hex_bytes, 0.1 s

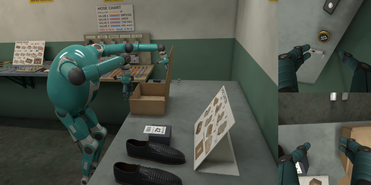R -103 550 1332, -1 100 0, 22 0 97, 72, tips 0 -45 146, 12 44 147, -12 44 147. L 237 636 2070, 27 96 -1, -3 1 100, 71, tips 0 45 145, 12 -44 147, -12 -44 147. Base. Camera 735, -2 37 93, 100 6 0

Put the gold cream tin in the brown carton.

8008008008008008006D58008008008008008008008008008008008118008008006F5800800800800800800800800800800800800
